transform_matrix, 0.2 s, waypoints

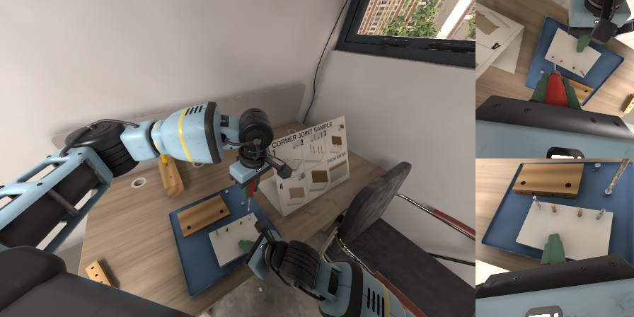R 393 51 37, 30 66 -69, 92 -40 1, 0. L 485 54 200, 1 0 -100, -81 59 0, 27. Base. Camera 191 20 580, 73 18 -66, 23 -97 0
right matrix: 0.265 0.917 0.297 0.393 0.634 -0.398 0.663 0.051 0.726 0.012 -0.687 0.037; gripper: 0.000
left matrix: -0.587 -0.809 0.007 0.485 -0.809 0.587 0.004 0.054 -0.007 -0.004 -1.000 0.200; gripper: 0.027
base: 0.000 0.000 0.000

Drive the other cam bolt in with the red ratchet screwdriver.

right matrix: 0.266 0.917 0.296 0.393 0.635 -0.398 0.662 0.051 0.725 0.012 -0.689 0.038
left matrix: -0.198 -0.980 0.007 0.477 -0.980 0.198 0.004 0.067 -0.005 -0.006 -1.000 0.200; gripper: 0.000
